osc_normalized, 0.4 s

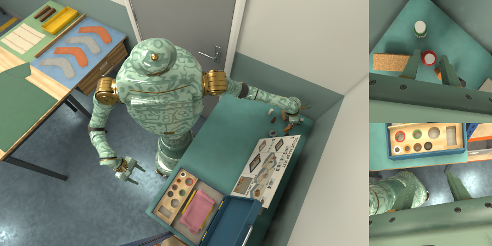R 364 -167 219, 26 46 -85, 88 -48 0, 60. L 56 777 84, 8 44 -89, 98 -18 0, 38. Base. Camera 598 119 1288, -44 -3 -90, 6 100 -6

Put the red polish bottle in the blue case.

[0.000, 0.000, 0.000, 0.000, 0.000, 0.000, -0.09, 0.001, -0.001, -0.119, 0.000, 0.000, 0.000, 0.32, 0.000, 0.000, 0.000]
